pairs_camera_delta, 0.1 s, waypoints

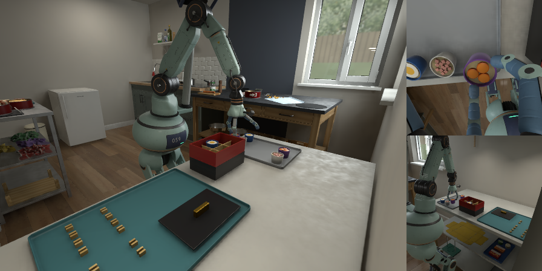R 174 -15 1018, 5 94 33, -99 10 -13, 106, tips 0 -111 126, 31 18 147, -31 18 148. Base. Camera 1194, 0 -94 -33

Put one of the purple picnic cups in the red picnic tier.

position x=-8 y=-42 z=-59 rotation rx=+0.0 ry=-0.6 rz=+0.0 grip=-15 thumb thumb_x=+0 thumb_y=-1 thumb_z=+0 index index_x=-11 index_y=-1 index_z=-2 middle middle_x=+10 middle_y=-1 middle_z=-2 | base forward=+0 left=+1 turn_left=+0.0
